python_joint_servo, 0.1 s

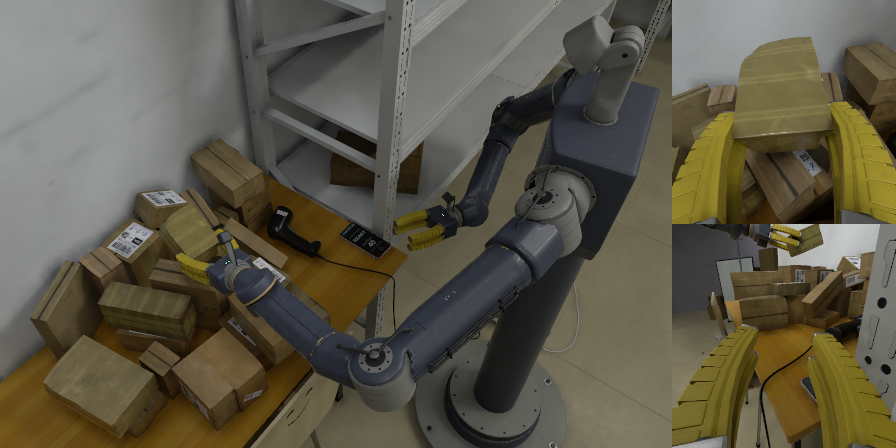R joints 33 34 -100 113 -73 -49 -41, 384 59 105, 58 81 9, 81 -57 -15, 54. L joints 66 70 -82 93 4 -5 -101, 739 466 299, 91 -32 -26, -34 -94 -2, 84. Camera 44 1141 1445, 30 -58 -76, -89 -45 0
right.servo_j([0.573, 0.594, -1.751, 1.974, -1.278, -0.863, -0.721])
right.gripper.move(0.054)
left.servo_j([1.151, 1.226, -1.438, 1.626, 0.071, -0.084, -1.761])
left.gripper.move(0.084)

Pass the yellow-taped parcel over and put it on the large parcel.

right.servo_j([0.584, 0.581, -1.752, 1.984, -1.248, -0.851, -0.782])
left.servo_j([1.188, 1.216, -1.492, 1.590, -0.023, 0.131, -1.834])
left.gripper.move(0.069)
